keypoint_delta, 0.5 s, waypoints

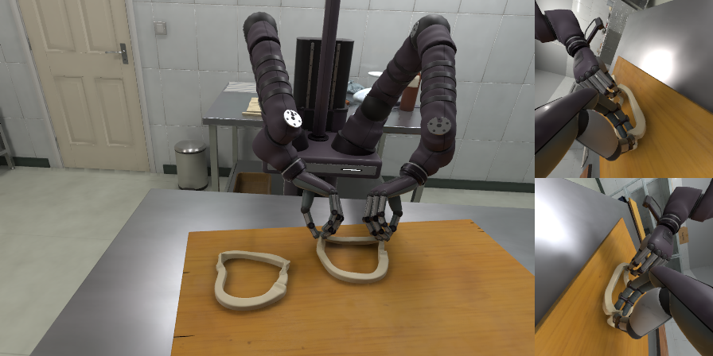R 145 491 653, 8 85 -52, 100 -10 -1, 3, tips 15 31 140, 21 50 141, 4 48 140, -13 44 136, -28 45 121. L 292 493 652, -9 85 -52, 99 10 -1, 2, tips 15 -31 140, 21 -49 141, 4 -48 140, -12 -42 136, -28 -45 121. Camera 548, 1 47 88, 100 -3 0

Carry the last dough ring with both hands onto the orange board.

R504525482504499500495500500t500502500i499499499m500500500r500500500 L496525482495500500504501500t500499499i499501499m500500500r500500500l500500500
